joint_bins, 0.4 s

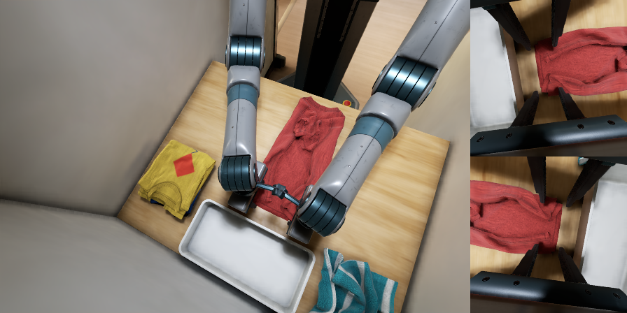R joints 37 -3 -16 67 14 -102 -63, 670 -92 53, -3 11 -99, 99 -15 -4, 52. L joints 43 -9 -17 53 12 -98 -79, 690 35 53, -6 -9 -99, -99 15 4, 52. Torso joints 861. Camera 789 -23 812, -27 -21 -94, -31 94 -12

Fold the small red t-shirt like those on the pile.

133 126 128 105 129 139 125 104 137 125 128 97 129 144 125 103 128
